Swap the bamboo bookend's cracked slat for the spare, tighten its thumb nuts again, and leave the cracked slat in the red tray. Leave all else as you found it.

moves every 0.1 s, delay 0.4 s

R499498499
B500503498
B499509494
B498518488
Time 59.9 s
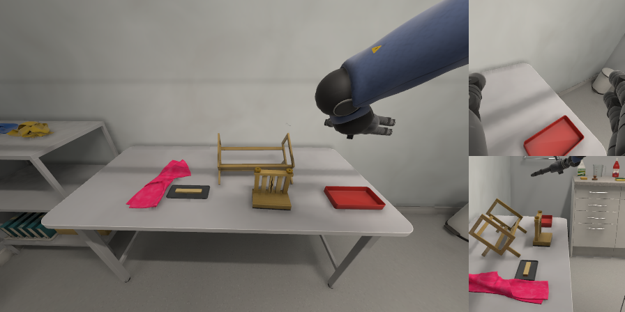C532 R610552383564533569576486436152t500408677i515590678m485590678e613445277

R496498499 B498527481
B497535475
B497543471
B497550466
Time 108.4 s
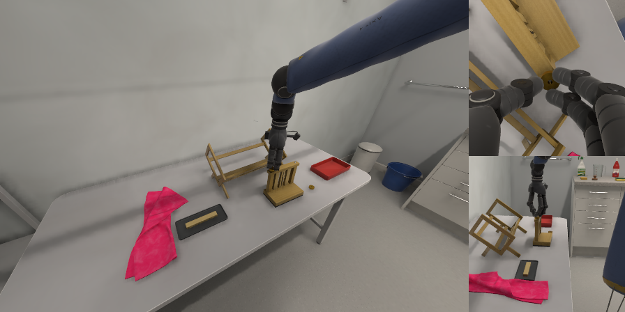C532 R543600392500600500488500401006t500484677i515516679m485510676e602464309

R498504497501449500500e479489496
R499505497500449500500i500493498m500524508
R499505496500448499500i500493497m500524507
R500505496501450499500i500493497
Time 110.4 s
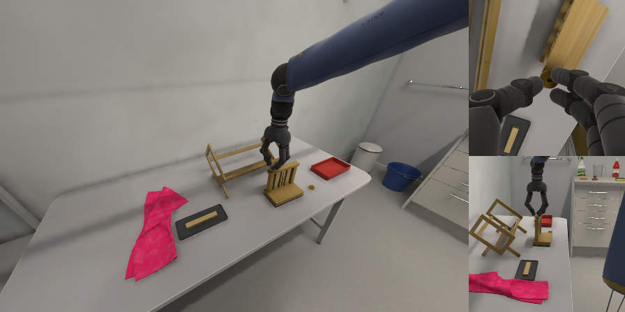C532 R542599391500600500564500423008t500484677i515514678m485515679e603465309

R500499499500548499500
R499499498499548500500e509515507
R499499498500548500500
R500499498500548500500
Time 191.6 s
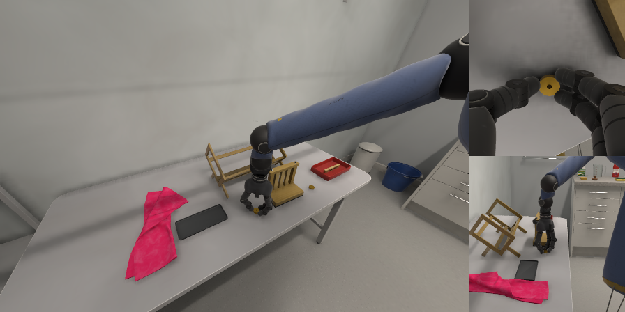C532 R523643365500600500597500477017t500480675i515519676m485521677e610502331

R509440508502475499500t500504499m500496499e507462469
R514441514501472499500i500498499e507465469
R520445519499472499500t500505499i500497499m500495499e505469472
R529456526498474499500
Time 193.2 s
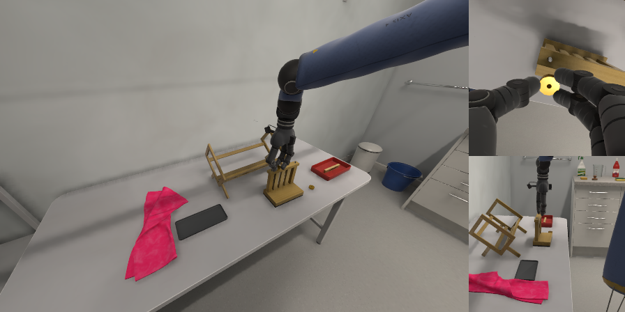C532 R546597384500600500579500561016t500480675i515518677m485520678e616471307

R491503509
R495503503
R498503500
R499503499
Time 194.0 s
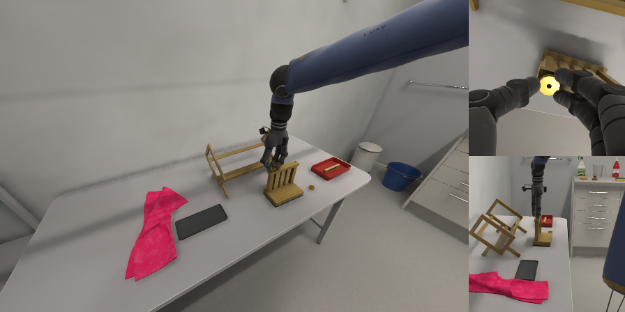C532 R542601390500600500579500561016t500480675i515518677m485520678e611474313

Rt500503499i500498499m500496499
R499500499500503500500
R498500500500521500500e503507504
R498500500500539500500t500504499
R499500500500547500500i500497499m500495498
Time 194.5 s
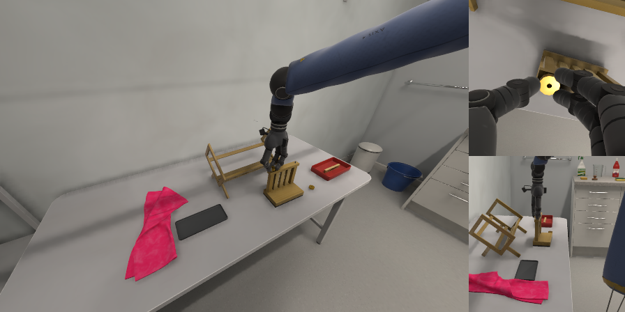C532 R542602390500600500579500561016t500480675i515519678m485519678e611474313

R499500500500549500500t500505498
R499500500500549500500i500496499m500494498e508516507
R499500500500548500500
R499500500500548500500
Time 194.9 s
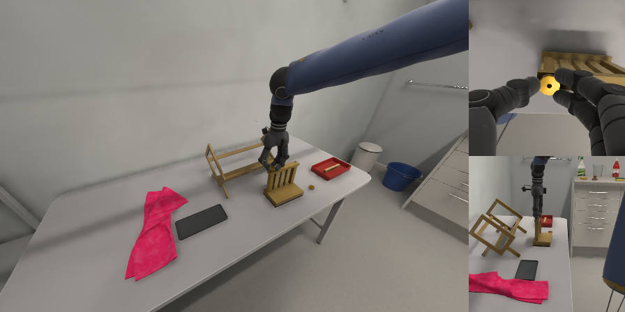C532 R542602390500600500594500534016t500480675i515519677m485519678e613477314

R499500499499549500500e507516507
R500500499499549500500
R500500499500548500500
R500500499500548500500e507515505
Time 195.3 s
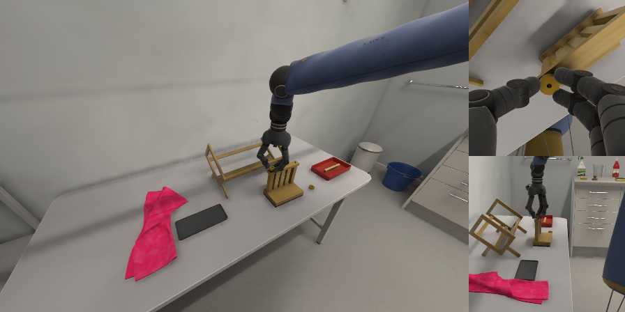C532 R542602391500600501592500462015t500481675i515518677m485519677e617483316

R499500499500548500500
R499500499500549500500
R499500498499549500500e505514506
R499500498499548500500
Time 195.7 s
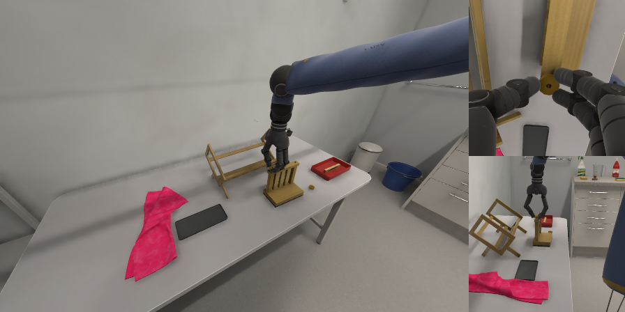C532 R542602391500600500541500409015t500480675i515518677m485518677e620490318

R499500498500547500500
R499499498500546500500e504512504
R499500498499545500500e501507503
R499500498499544500500e497495499
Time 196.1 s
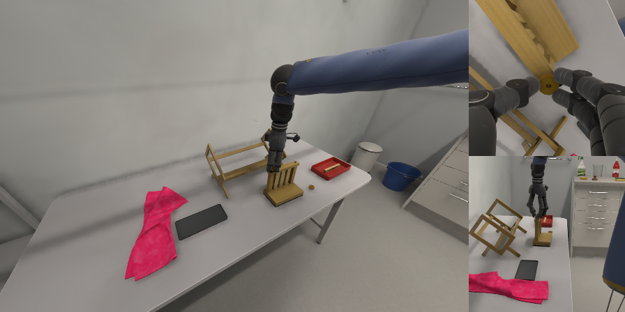C532 R542602391500600500469500405015t500480675i515517677m485518677e623495320

R499499498500544500500
R498499498500545500500e502506502
R499500498500546500500e502507502
R498499498500545500500e498496499
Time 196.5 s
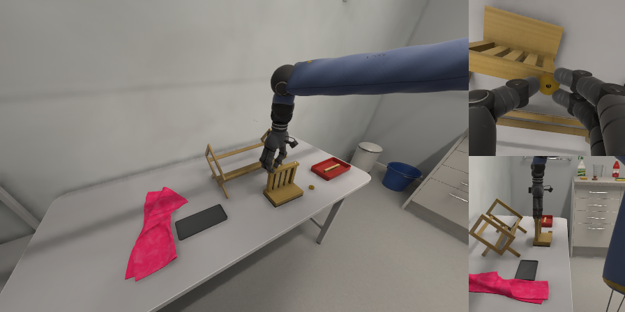C532 R543603390500600500414500448015t500480675i515517677m485518677e625499321

R498499498500543500500e498496499
R498499498500543500500
R498499498500543501500e504511503
R498499498500543501500e501502501
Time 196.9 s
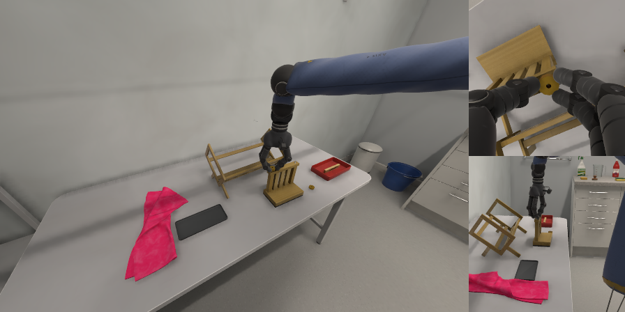C532 R543602390500600500401500515015t500480675i515517677m485518677e625499321

R498499498500533500500t500503499i500499500m500498499e496492498
R498499499500516500500t500499500i500499500m500499500
Rt500498500i500501500m500501500
Rt500497500i500503500m500502500
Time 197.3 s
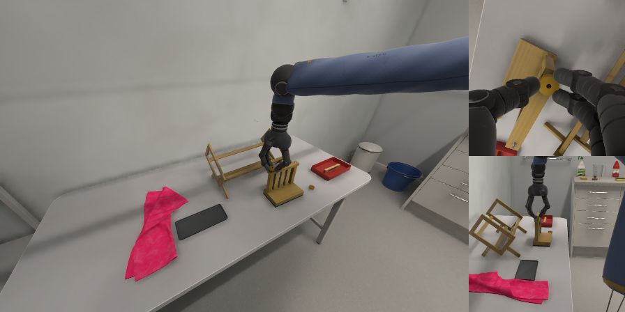C532 R543602389500600500432500573015t500480675i515517677m485518677e625499321

Rt500497500m500502500
Rt500498500m500502500
Rt500501500
Rt500501500
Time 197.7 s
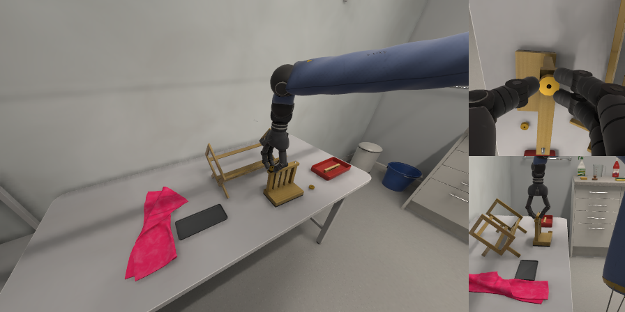C532 R542602389500600500457500590017t500479675i515518677m485520678e624496320

R499494499t500500501i500503500m500502500e497492498
R499487499t500498501e493479493
R499485499t500498501m500502500e493479492
R499492498t500498500i500502500
hold
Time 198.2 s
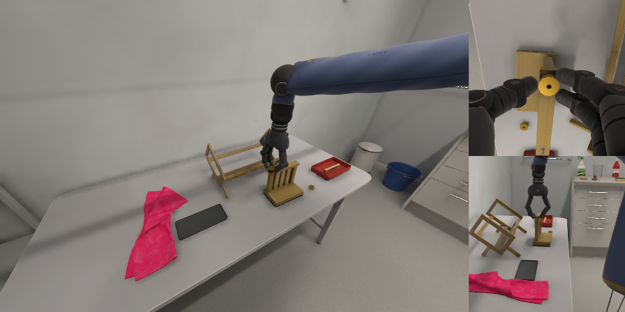C532 R542602389500600500457500590021t500477675i515521678m485522678e624496320

Rt500499500
hold
R499498500500489500500t500508500i500493500m500492500
R500498500500470500500t500503499i500498499m500497499
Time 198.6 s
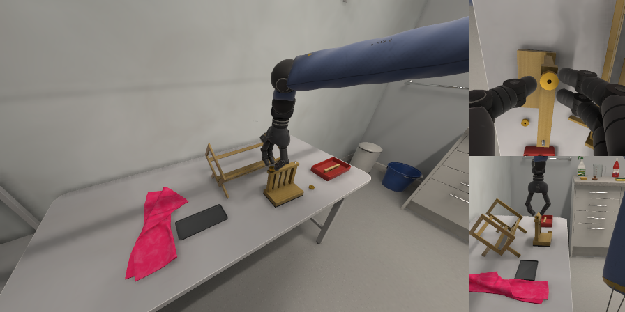C532 R543598389500600500457500590026t500475676i515524678m485524678e622489318

R500498500500457500500t500516494i500488496m500487496e494490497
R500498501500453499500t500504500i500496500m500496500
R500498501500453499500t500500502i500499502e492488497
R499499501500453500500t500498503i500500502m500500502
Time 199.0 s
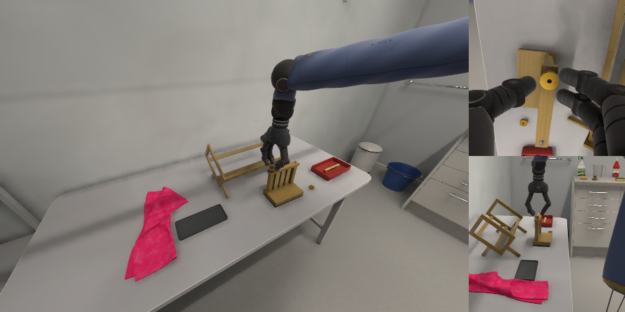C532 R543599389500600500451500587024t500476676i515523678m485523678e622489317

R499499501500453500500i500500501m500500501e493488495
R500499501501452500500t500516493i500488495m500488495
R498497500501452500500t500501500i500499500m500499500
R498498500500451500500t500509496i500492497m500492497e489487496
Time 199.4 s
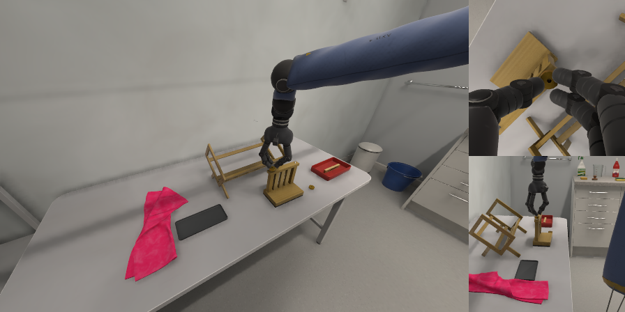C532 R543598390500600500407501536010t500484675i515517677m485516677e619484316

R498499501500451500500t500492504i500504503m500505503
R498499501500451500500i500503502m500504502
R498499500500451500500e487487496
R497498500501450500500
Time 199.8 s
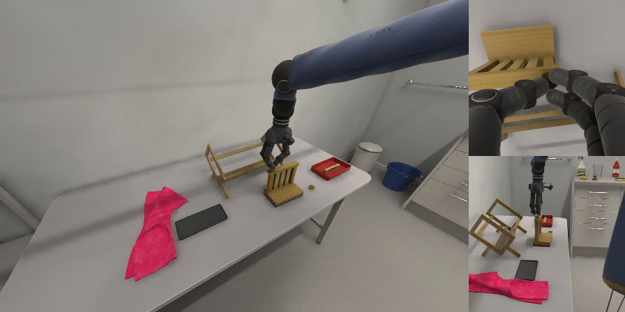C532 R543598390500600500407500464000t500492673i515511675m485510675e615478313

R497498499501451500500
R497498499501451500500e486486495
R498499499500451500500
R497498499500451500500
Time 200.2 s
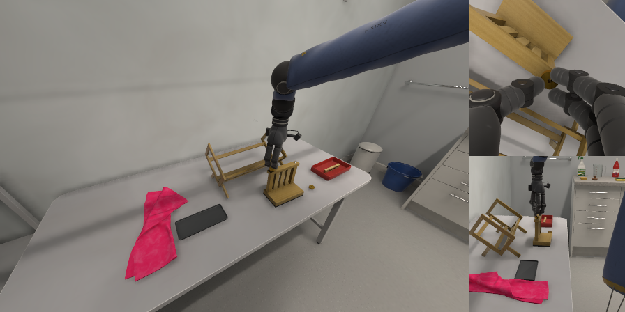C532 R543598391500600499457499410006t500485676i515514678m485514678e609471311

R497499498500451500500e484487495
R498499498501450500500
R498498498501449500500
R498498498500448500500e481487494
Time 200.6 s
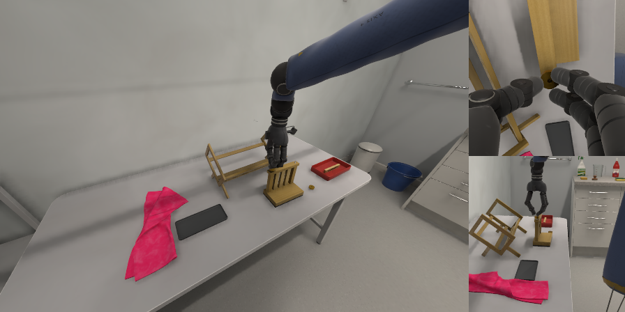C532 R542598391500600500531499405007t500484677i515514678m485514678e603464309

R498499498500449500500
R499499498500449500500e480488494
R500499498500448500500
R499500498500455500500
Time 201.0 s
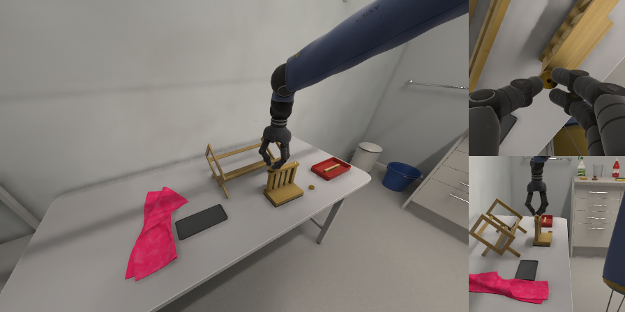C532 R542598391501600500588500453007t500484677i515514678m485514678e595458306

R499505498500475501500
R499508499500499501500e517514510
R499506500500525500500e547534520
R499506501500543500500m500501501e553543524
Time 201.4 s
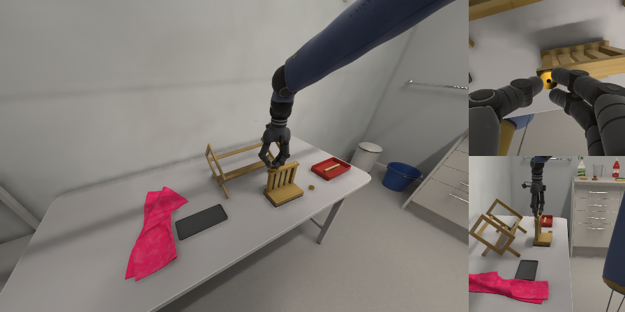C532 R542598390501600500595499530007t500484677i515514678m485514678e585452302

R499506501499550501500
R498505500499551500500i500503502
R497505500500550500500i500504502m500503502
R498505500500550500500i500505503
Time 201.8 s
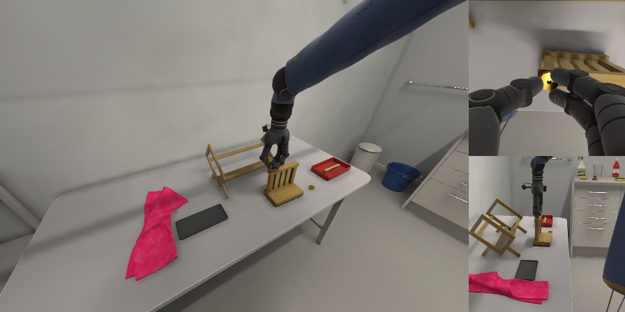C532 R542599391501600500593499536007t500484677i515514677m485514677e593456305

R499505500500551501500m500502502e516521510
R499505500500550501500i500505502e515519509
R500506499500551500500i500505502m500501502e515521510
R500506499500551500500e515521510
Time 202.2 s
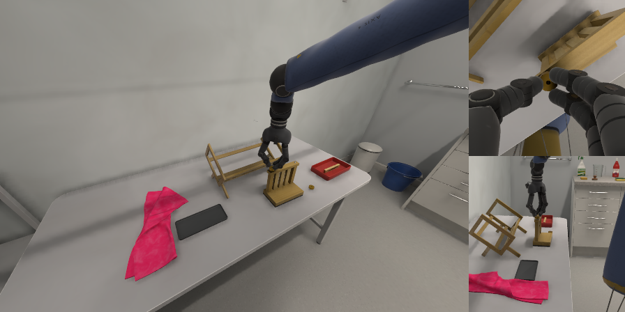C532 R542599391501600500593499463007t500484677i515513677m485514677e604467310

R500506500500551500500e515521509
R500506500500550500500i500505503m500503503e514521508
R500506499500550500500i500505503e514521508
R500506499500550500500e511517506
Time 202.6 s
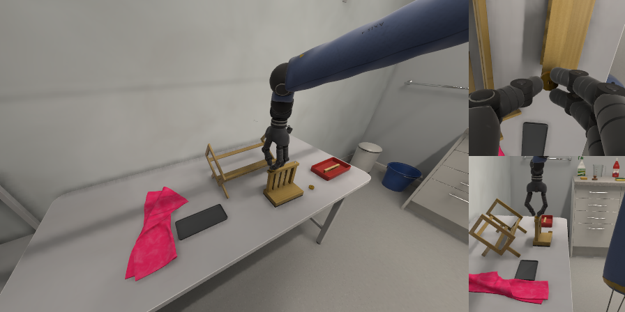C532 R542599391500600500542500409007t500484677i515513677m485514677e610473313

R500506499500547500500e507511504
R500506499500544499500i500506502m500504502e506512505
R500506498500544499500e508515506
R500506498500547499500e510517506
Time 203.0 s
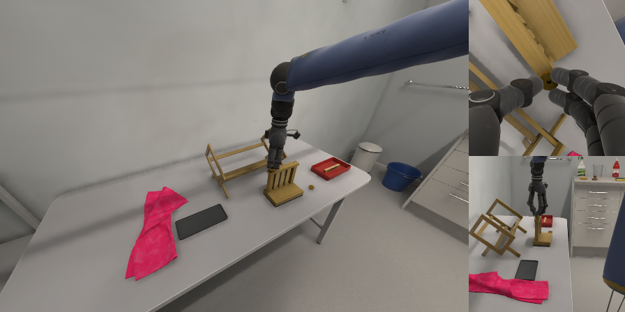C532 R543599391500600500468500405007t500484677i515514678m485513678e615480316

R500506498500548499500m500505502e509518507
R500506498500549499500e508518507
R499506498500549499500e507517507
R499506498500548499500e506517507
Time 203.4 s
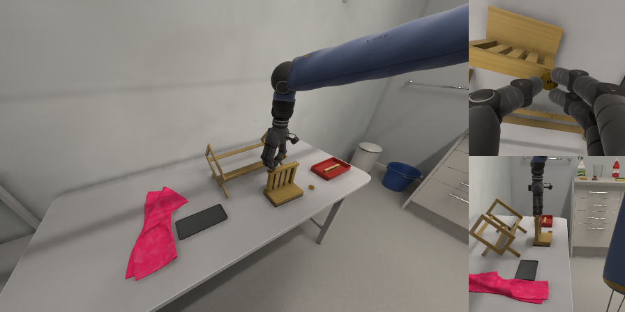C532 R543599391500600499415499447007t500484677i515514678m485513678e618484316

R499506498499549499500i500506503m500506503e505517507
R499506498499549499500e505516507
R499506498499548499500i500507503e505516507
R499505499499544500500e504514506
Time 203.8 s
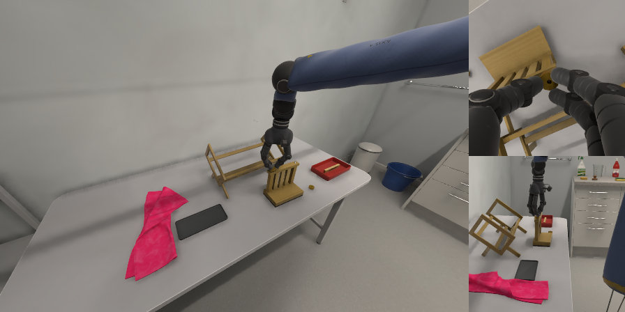C532 R543599390499600500401499516007t500484677i515514678m485513678e622489318

R499500499499527500500m500506503e500503501
R499496499500509499500
R499496499500502499500i500505502m500506502e497495499
Ri500497499m500499499
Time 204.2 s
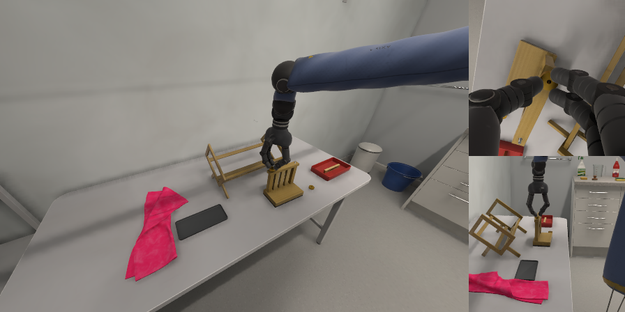C532 R543600390500600500437500577007t500484677i515514678m485514678e624495320

Ri500495498m500496498
hold
hold
hold
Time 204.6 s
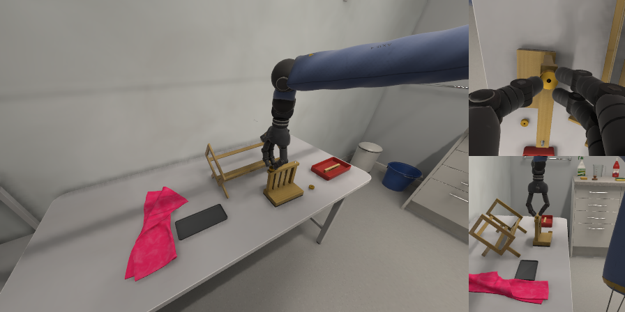C532 R543599389500600500456500590013t500484677i515520680m485519680e623493319

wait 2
R499498499500480500500
R499498499500460500500e496492497
R499499500500454500500
R499499501501454500500
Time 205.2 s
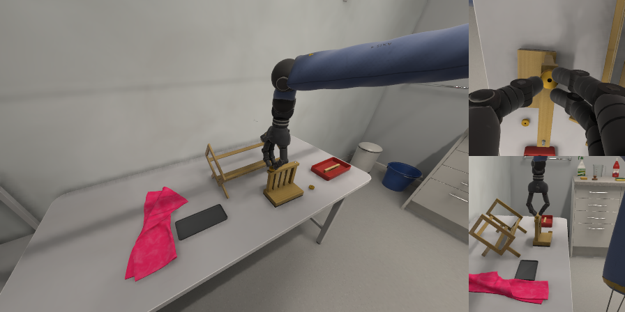C532 R543598389500600500457500590009t500484677i515515679m485515679e623493319

R500499501501453500500e495489497
R500499500500453500500
R498498500500454500500
R498499501500453500500e491489497
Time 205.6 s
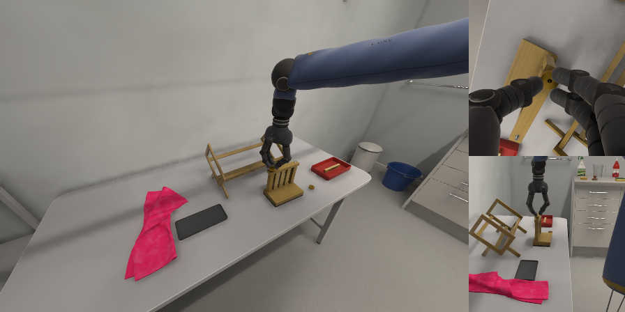C532 R543598389500600500420500560009t500484677i515515679m485515679e622489318

R499499501501452500500
R498498501501451500500
R498498500501451500500e489487496
R498498500501452500500
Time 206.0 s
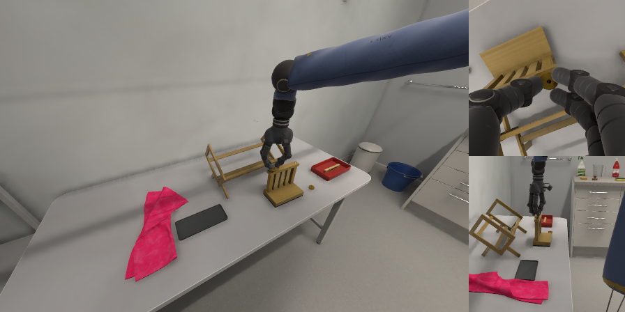C532 R543599390500600499400500493009t500484677i515515679m485515679e619485316

R497499500500452500500
R498499500500451500500e487487497
R498499500501451500500
R497498499501452500500
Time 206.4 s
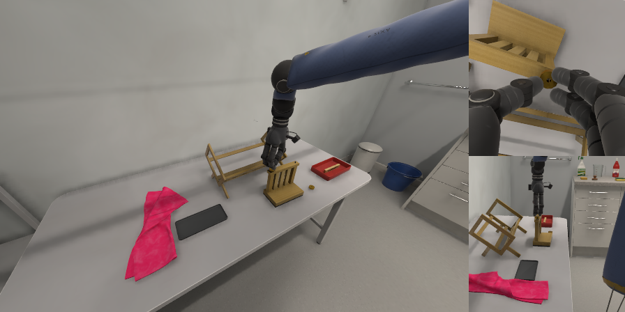C532 R543598391500600500432500427009t500484677i515515679m485515679e615478314

R497499498501451500500e487487496
R498499499501450500500
R497498498500449500500
R498498498500450500500e484487494
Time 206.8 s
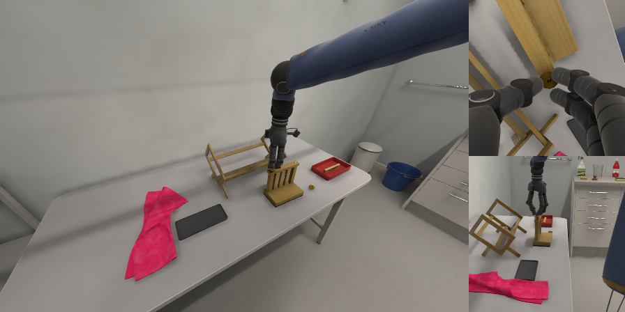C532 R542598391500600500499500400009t500484677i515515679m485515679e610472311

R498499498501450500500
R498499498501449500500
R499498498500449500500e483487495
R499498498500449500500
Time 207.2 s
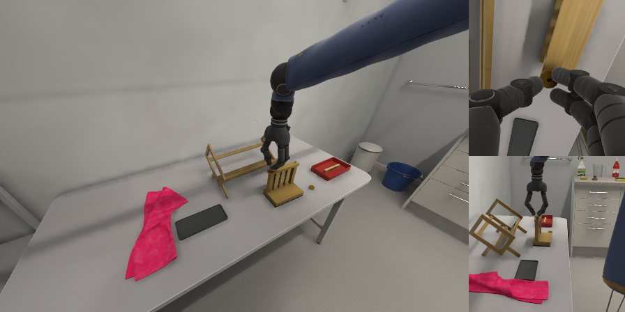C532 R542598391500600500569500428009t500484677i515515679m485515679e603465309

R499499498500451500500
R499503498500467500500
R499508499e503507506
R499507500500515500500e514514510
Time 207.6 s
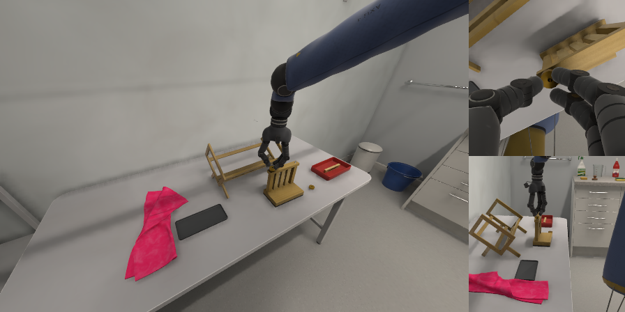C532 R542598390500600500600500497009t500484677i515515679m485515679e596458306

R498506500500539501500e519518512
R498505500500550501500
R498505500500552500500
R498505500499552500500
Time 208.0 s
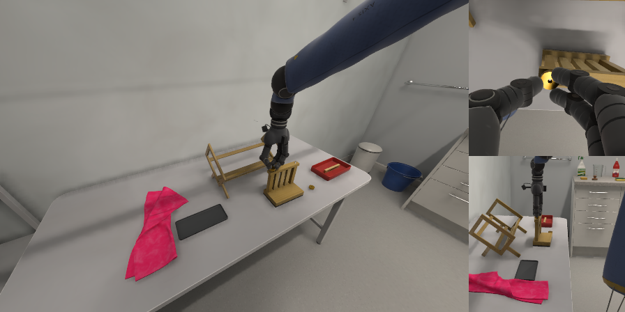C532 R542599390501600500589500545008t500484677i515514678m485514678e592456305

R498505501499552501500e519521511
R499505500500552501500i500502502e518520510
R500505500500551500500i500503502e518521510
R500505500500550500500e517522510
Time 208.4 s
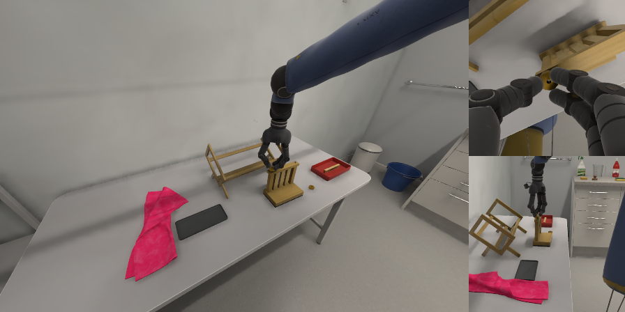C532 R542600391501600500598499480007t500484677i515513677m485514677e599462308

R499505500500550500500i500504502m500501502e516521509
R500505499500550500500i500505502e516520509
R500505499500550500500m500502502e516521509
R500505499500550500500i500505502e515520508
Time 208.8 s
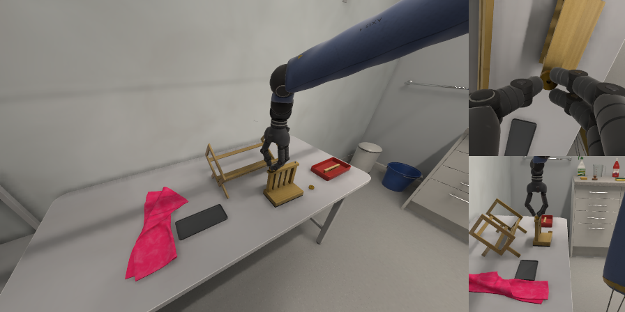C532 R542600391500600500556500417007t500484677i515512677m485514677e606469311

R501505499500550500500e513520507
R501505499500550500500i500506502e512519507
R501505498500550499500m500504502e512520508
R500505498500550499500i500507503e510519508
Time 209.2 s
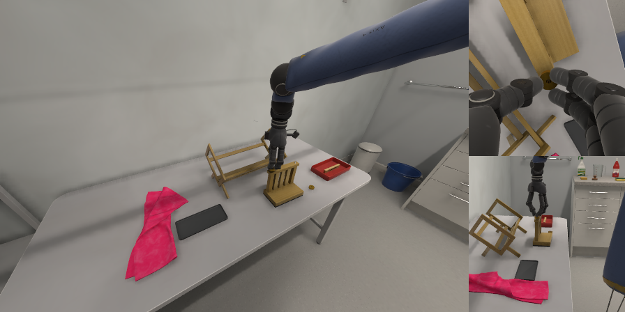C532 R542600391500600500485500401006t500484677i515513677m485513678e612476314

R500505498500550499500e509518507
R500505497499550499500e508517507
R500505497499550500500i500507503e508517507
R499506498500550499500e507518507
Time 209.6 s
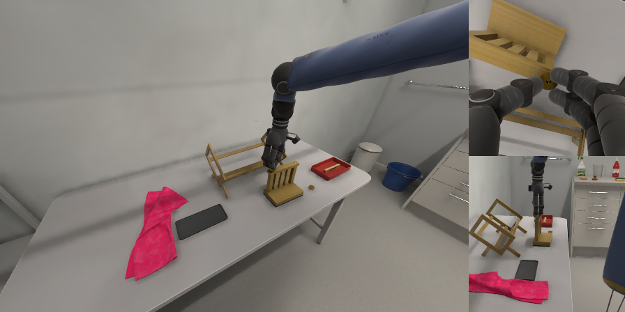C532 R543600391499600500422499437007t500484677i515513677m485513678e617482316

R499506497499549499500m500504503e505518508
R499506497499548499500i500508503e506517507
R499506498499548499500e505516507
R499506498499548499500i500498499e504516507
